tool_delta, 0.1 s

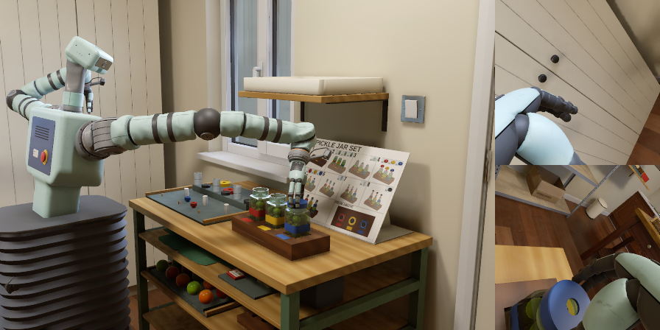R 143 377 1384, 0 100 -1, -34 -1 -94, 62, tips 12 2 105, 20 77 105, 5 77 106. L -685 179 2163, 0 100 -1, 26 -1 -97, 81, tips 13 10 103, 18 -89 104, 3 -90 105. Base. Camera 525, 0 19 98, 100 1 0

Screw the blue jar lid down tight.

R500500500500500495501t500500500i500500500m501500500 L500500500
